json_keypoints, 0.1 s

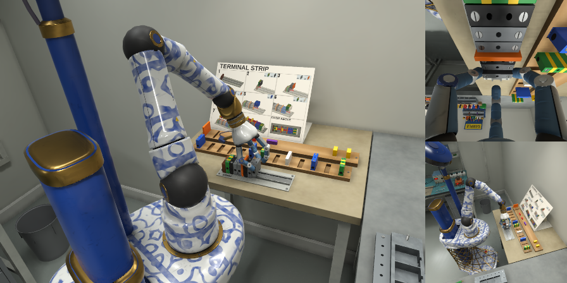R 409 62 67, 15 -43 -89, 97 -11 22, 42, tips 0 -33 147, 30 21 147, -15 9 142. Base. Camera -259 -495 675, 56 65 -51, 72 -68 -9
{"arm": {"points": [391.3, 114.0, 173.6, 379.1, 65.7, 60.1, 439.7, 58.6, 73.8], "thumb": [0.0, -33.4, 146.6], "index": [29.9, 21.1, 146.5], "middle": [-15.3, 8.9, 141.8]}, "base": [0.0, 0.0, 0.000]}

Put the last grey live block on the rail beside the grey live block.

{"arm": {"points": [390.8, 115.1, 167.4, 386.1, 65.8, 55.6, 431.7, 60.5, 65.9], "thumb": [0.0, -20.4, 142.6], "index": [18.8, 3.2, 141.5], "middle": [-14.5, 9.0, 141.8]}}
